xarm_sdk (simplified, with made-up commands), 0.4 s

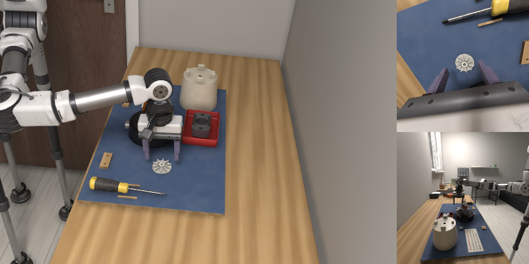R 752 -116 65, 6 1 -100, -94 -33 -7, 70. Base. Camera 1122 -901 827, -26 75 -61, 92 38 8
arm.set_servo_cartesian([751.6, -115.8, 65.3, -176.2, -0.4, -71.0])
arm.set_gripper_position(540)
base.move(0.0, 0.0, 0.0)

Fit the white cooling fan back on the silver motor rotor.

arm.set_servo_cartesian([748.9, -108.8, 53.6, -180.3, -0.6, -70.5])
base.move(-0.1, -0.3, 0.0)
